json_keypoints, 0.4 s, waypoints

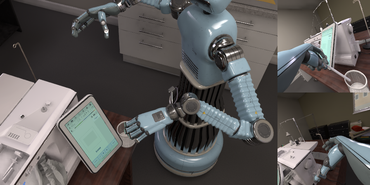R 552 -103 1185, 40 71 -58, 87 -49 0, 108, tips 16 23 126, 25 155 127, 7 155 127, -11 156 122, -28 156 103. L 519 262 971, 26 -25 -93, -97 -5 -25, 0, tips 15 -83 125, 25 -98 128, 7 -93 127, -11 -90 122, -28 -93 106. Camera 763 843 1947, -27 -59 -77, -91 41 0
{"right": {"points": [504.9, -188.8, 1255.2, 496.6, -72.1, 1185.7, 608.3, -134.7, 1185.2], "thumb": [16.1, 22.8, 126.3], "index": [24.9, 155.3, 127.3], "middle": [6.5, 155.1, 127.3], "ring": [-11.4, 155.8, 122.5], "little": [-28.0, 155.9, 103.0]}, "left": {"points": [488.1, 292.4, 1082.7, 509.5, 261.5, 968.3, 528.8, 262.5, 973.4], "thumb": [15.2, -83.2, 125.0], "index": [25.2, -97.6, 128.3], "middle": [6.6, -93.3, 127.1], "ring": [-10.9, -90.1, 122.0], "little": [-27.6, -92.8, 106.4]}}

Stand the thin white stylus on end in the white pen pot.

{"right": {"points": [505.0, -189.0, 1255.1, 496.6, -72.3, 1185.6, 608.3, -134.8, 1185.1]}, "left": {"points": [475.5, 210.0, 1095.9, 508.4, 205.6, 980.2, 526.2, 199.6, 987.2], "thumb": [17.4, -90.6, 122.0], "index": [23.4, -89.0, 125.9], "middle": [6.4, -92.1, 126.6], "ring": [-10.9, -90.0, 122.0], "little": [-27.7, -93.1, 106.3]}}
